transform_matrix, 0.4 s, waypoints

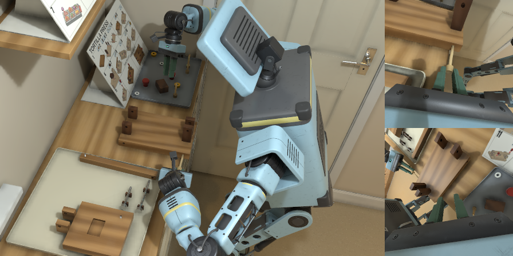R 455 -227 192, -3 48 -87, 76 -56 -34, 25. L 331 117 23, 0 -79 -61, -100 0 0, 17. Base. Camera 220 1237 1380, 5 -71 -71, -98 -18 10
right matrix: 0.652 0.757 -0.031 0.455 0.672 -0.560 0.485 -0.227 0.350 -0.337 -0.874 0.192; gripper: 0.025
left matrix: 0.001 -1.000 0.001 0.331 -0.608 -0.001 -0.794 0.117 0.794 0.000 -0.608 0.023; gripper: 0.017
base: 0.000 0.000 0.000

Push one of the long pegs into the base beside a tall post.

right matrix: 0.653 0.757 -0.031 0.455 0.672 -0.560 0.485 -0.227 0.350 -0.337 -0.874 0.192
left matrix: 0.001 -1.000 0.001 0.332 -0.608 -0.001 -0.794 0.087 0.794 0.000 -0.608 0.023; gripper: 0.000
